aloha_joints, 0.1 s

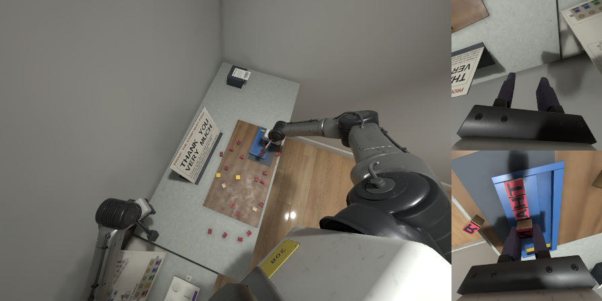R joints 20 56 -70 71 65 -32 83, 358 -480 62, 14 6 -99, 89 43 15, 23. L joints 22 34 -43 115 41 -105 51, 400 190 298, 0 0 -100, 0 100 0, 40. Torso joints 722. Base. Head -40 69. Camera 203 -36 965, 28 -23 -93, -64 -77 0
[0.386, 0.595, -0.755, 2.014, 0.717, -1.830, 0.894, 0.43, 0.354, 0.986, -1.221, 1.238, 1.128, -0.565, 1.447, 0.24, 0.722, 0.000, 0.000, 0.000, -0.694, 1.199]

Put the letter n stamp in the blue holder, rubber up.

[0.386, 0.595, -0.755, 2.014, 0.717, -1.830, 0.894, 0.43, 0.350, 0.963, -1.222, 1.202, 1.133, -0.553, 1.429, 0.00, 0.722, 0.000, 0.000, 0.000, -0.694, 1.199]
